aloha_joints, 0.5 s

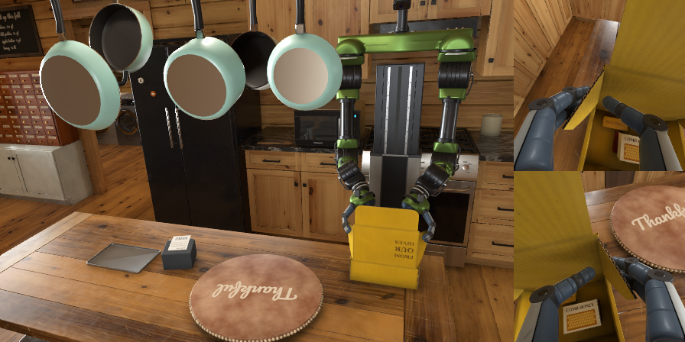R joints -10 10 96 33 -58 84, 664 -93 1117, 71 -8 -70, -12 -99 0, 24, tips 0 -14 140, 12 23 144, -12 31 145. L joints -9 10 97 32 -59 85, 663 107 1118, 70 10 -70, 14 -99 0, 19, tips 0 13 139, 12 -19 144, -12 -29 145. Torso joints 826. Base. Camera 1911 57 1818, -87 -36 -35, -36 93 -7
[-0.153, 0.168, 1.687, 0.564, -1.025, 1.486, 0.15, 0.000, 0.013, 0.139, 0.012, -0.019, 0.144, -0.012, -0.029, 0.145, -0.171, 0.174, 1.674, 0.579, -1.017, 1.469, 0.19, 0.000, -0.014, 0.140, 0.012, 0.023, 0.144, -0.012, 0.031, 0.145, 0.826, 0.000, 0.000, 0.000]

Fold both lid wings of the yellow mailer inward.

[-0.154, 0.171, 1.703, 0.572, -1.084, 1.498, 0.00, 0.000, -0.002, 0.136, 0.012, 0.001, 0.140, -0.012, -0.008, 0.141, -0.170, 0.176, 1.690, 0.587, -1.074, 1.481, 0.00, 0.000, 0.002, 0.136, 0.012, 0.001, 0.140, -0.012, 0.011, 0.142, 0.826, 0.000, 0.000, 0.000]
